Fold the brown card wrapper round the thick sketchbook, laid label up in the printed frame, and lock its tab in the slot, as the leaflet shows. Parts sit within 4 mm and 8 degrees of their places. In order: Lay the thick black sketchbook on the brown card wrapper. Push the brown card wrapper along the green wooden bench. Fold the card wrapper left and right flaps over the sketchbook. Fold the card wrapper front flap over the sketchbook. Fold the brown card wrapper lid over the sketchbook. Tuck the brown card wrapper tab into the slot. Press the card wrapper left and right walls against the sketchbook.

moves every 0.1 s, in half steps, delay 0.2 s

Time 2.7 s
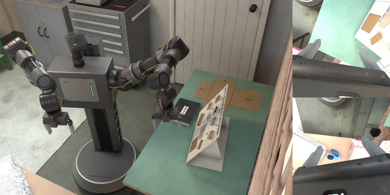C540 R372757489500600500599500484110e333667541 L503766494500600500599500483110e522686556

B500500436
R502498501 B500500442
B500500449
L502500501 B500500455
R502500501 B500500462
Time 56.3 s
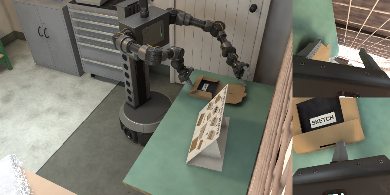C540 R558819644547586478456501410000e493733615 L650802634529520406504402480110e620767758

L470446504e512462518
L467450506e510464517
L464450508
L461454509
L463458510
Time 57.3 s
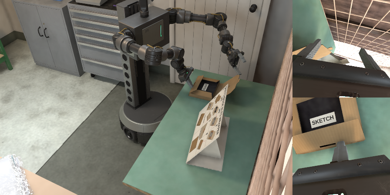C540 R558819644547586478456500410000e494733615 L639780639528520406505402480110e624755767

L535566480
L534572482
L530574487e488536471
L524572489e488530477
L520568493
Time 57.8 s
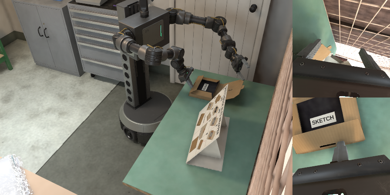C540 R558819644547586478456500410000e494733615 L647791636528519406505402481110e622762762

L517562496
L509552504
R501516498500500504500 L497540507
L493524506
hold
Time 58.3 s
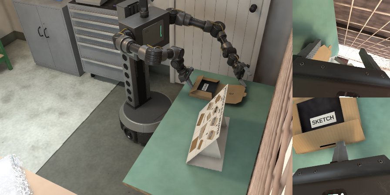C540 R558819644547586478456501410000e493733615 L651805635527520406505402481110e620769758

hold
hold
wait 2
L505506498
hold
hold
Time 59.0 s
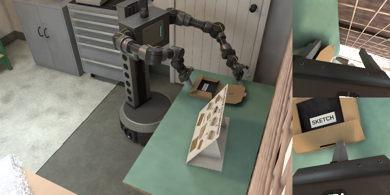C540 R558819644546586477456500410000e494733615 L650808636527520406506402481110e619771758

hold
L482502501500504500500
L462502503500506500500
L447500506500510500500
L445494507500514500500
L450482509502516501500
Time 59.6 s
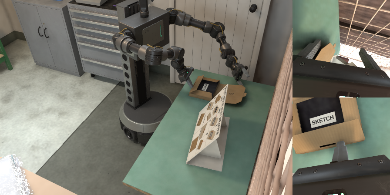C540 R558819644546586478456500410000e494733615 L647808636526520405505402481110e619771759

L455470509502516501500
L462454512500516500500e514462523
L464444513499518502500
L463432515499518502500
L461430516499516502500
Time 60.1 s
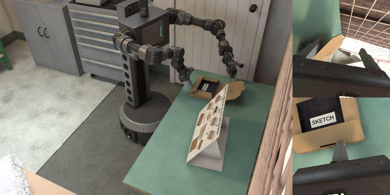C540 R558819644546586477456500410000e494733615 L636803639515520403503402480110e622767765

L457428519500518500500
L453432519500520500500
L447436523500522500500
L436446527500522500500
L428458530502524501500e504466530
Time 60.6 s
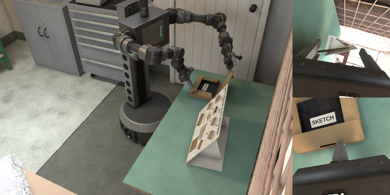C540 R558818644546586477456500410000e494733615 L626786643501520402500402480110e624757772

L422472534502526501500e503474529
L420488535501528503500e502484527
L416502538499528502500e501494524
L419516537499528502500e499508522
L421528538500528500500e499510517
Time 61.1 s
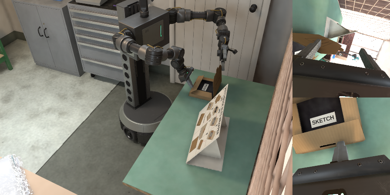C540 R558818644546586478456500410000e494733615 L609777651482521404496402480110e625750780

L428540532500528500500e499516508
L432550527502526501500e498520499
L443556521502518501500
L453558519
L468556514
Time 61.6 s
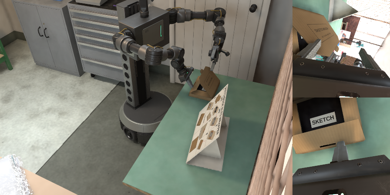C540 R558818644546586477456500410000e494733615 L591783659462520410492402482110e625753783

L478550510
L487540505
L490532502
L495522502
L497518501
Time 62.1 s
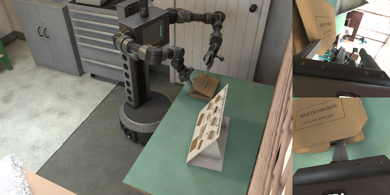C540 R558818644546586477456500410000e494733615 L583795663458520411491402482110e624760783

R499506497
R496498498503498503500
R489490500501498503500
R483482504
R479470508
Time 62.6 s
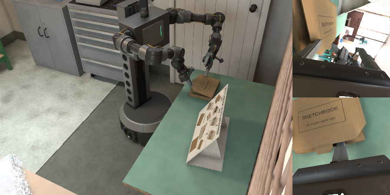C540 R558818644546586478457500410000e494732615 L582797663458520411491402482109e624762783

R480460511
R486454518
R492458525
R507472535
R517486542
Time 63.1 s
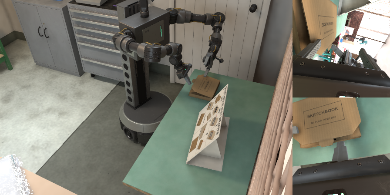C540 R554811646545586478457500410000e492726615 L582798663458520411491402482109e624762783

R522496540
R519500532
R509502519
hold
hold
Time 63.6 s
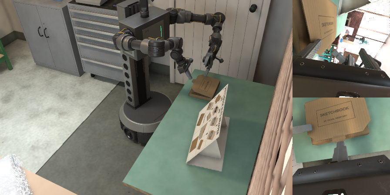C540 R557807655545587478457500410000e499722622 L582798663458520411491402482109e624762783

hold
R504512495
R507526494
R507532494
R503526497
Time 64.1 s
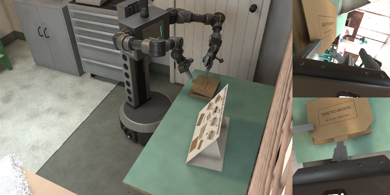C540 R558809655545587478457500410000e500723623 L582798663458520411491402482109e624761783

R503520499 L498502499
R503520497
R506518496 L496502500
R509516495
R511512494 L497504501
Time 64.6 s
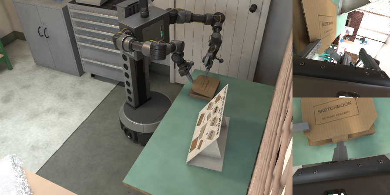C540 R559814655545587478457500410000e501728622 L582798663458520411491402482110e624762783

R511510494
R511512496e502504501 L498506499
R508514497 L498506499
R505512498 L496506498
R501508498 L496506498
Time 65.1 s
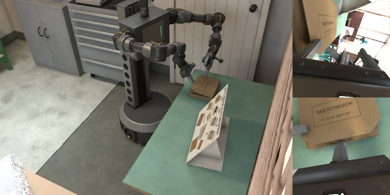C540 R561817654545587479457500410000e501730622 L582798663458520411491402482109e624762783

hold
R500502500
hold
hold
hold
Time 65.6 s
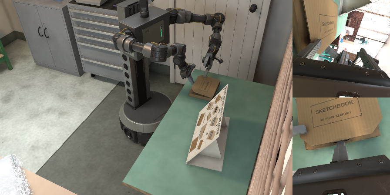C540 R562819654545587478457500410000e502731622 L581799663459521411491402482109e624762783

L498506499
L498508499
L498510499
L498508499
hold
R498500499 L498506499
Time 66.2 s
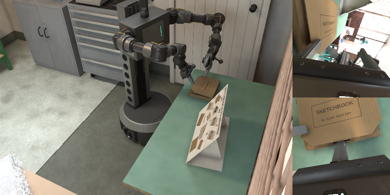C540 R562819654545587478457500410000e502731622 L581800663458521411491402482109e624763783

R496500500
R490502502 L498506499
R487500505 L498506499
R484500506 L498508499
L498510499
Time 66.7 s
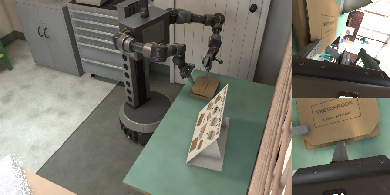C540 R561819654545587478457500410000e502731622 L581801663458521411491402482109e624763782

R495500502 L499512497
L499514497
L499514497
L499516497
L499518497
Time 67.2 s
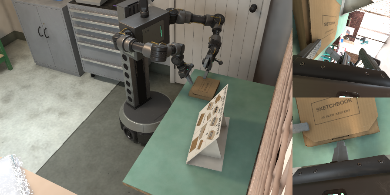C540 R559819655545586478457500410000e502731622 L581802663458520411491402482109e623764782

hold
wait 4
R502502496
hold
hold
hold
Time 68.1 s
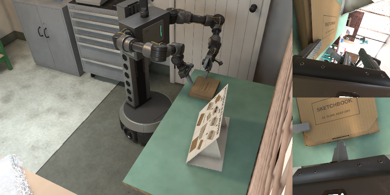C540 R559819655545586478457500410000e502731622 L581803663458520411491402482107e623765782

R493496491501500503500 L499498497
R484492482504500506500 L499484497504500500460
R475488472503500508500 L503484503514500493460e508456497
R472488468503500508500 L507490514524498484460e511436500
R472490464502500510500 L513498525533496479460e509430499
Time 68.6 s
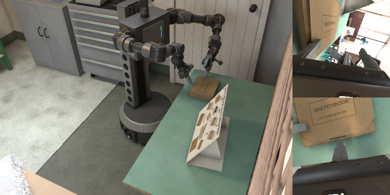C540 R557818653543588479457500410000e500730621 L581802663458522412491402480104e623764782

R473494462502500510500 L513504530535496478460
R477498457502500510500 L516508529537496479460
R478502456503500508500 L514510528537498479460
R480506456503502508500 L512512527535498478460
R478508456502502510500 L512514527536498476464
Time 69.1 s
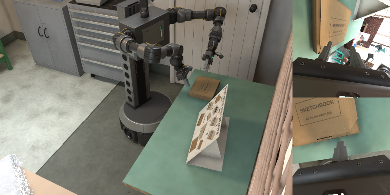C540 R551816644537591481457498410000e492728615 L584802669466550420477413456043e625750782

R480508456502500510500 L511518526536498476500
R481506457502500510500 L509522524538498477500
R481506457503500508500 L508526521537496479500e489442434
R482508455503500508500 L508528517535496478500
R488510456503500508500 L505530513536496476500
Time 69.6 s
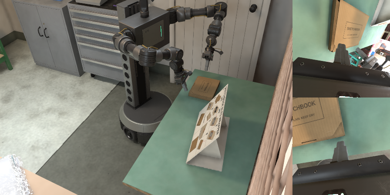C540 R546818634530594483457497410000e484729609 L587806675479576438464435433000e625737775

R497510455503500508500 L502532510536498476500
R512510462502500510500 L499534506538498477500
R525512467501500509500e519500511 L500534504537496479500
R536512476501500509500 L497534501535496478500
R543510481501500507500 L498534499535496478500
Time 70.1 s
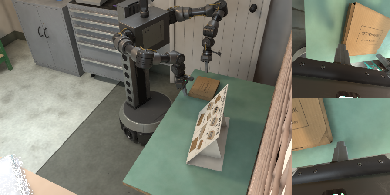C540 R546820624523596485457497410000e480730607 L588814678495593463457464417000e620726755

R546510485503502508500 L496534500536498476500
R543510486503502508500 L494532498536498476500e432490388
R538508488503500508500 L494528498536498476500e426494392
R529506493501500507500 L495522496533496479500
R521504502500500504500 L495512491523498486500
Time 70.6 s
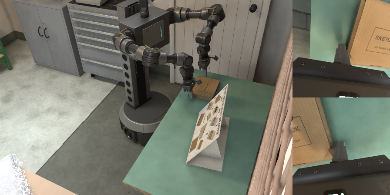C540 R556823620516598487457496410000e489732612 L587821677513599491456497410000e609722731

R513502510 L492506488
R509500515 L493500486
R505498513500500500500 L494500489
R504500511 L494500489
R505500509 L496500489
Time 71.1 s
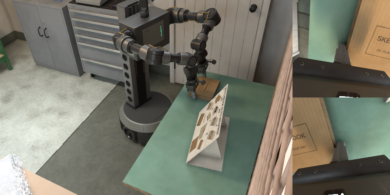C540 R560823621514598488457495410000e495733616 L586824675521598504457513411000e598723716

R503500508 L495500491
R505500509
hold
R504500506 L498500495
R500500500 L501500503497500501500
